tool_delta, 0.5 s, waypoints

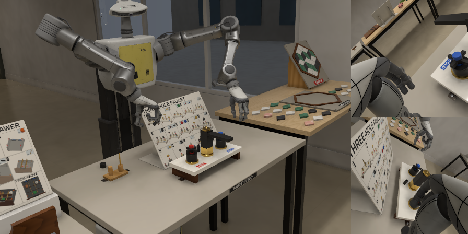R -142 480 1422, -6 100 0, 92 5 40, 24, tips 15 23 122, 17 79 123, 7 47 80, -11 43 71. L 280 545 1677, -1 100 0, -46 0 89, 46, tips 14 -20 134, 26 -82 136, 7 -82 135, -11 -44 71. Base. Camera 717, -2 30 95, 100 6 0

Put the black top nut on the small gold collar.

R585353523497498483502t500499500i500501501m500500500r500500500 L501500500500500500501t500500500i500500500m500500500r500500500 B500500500
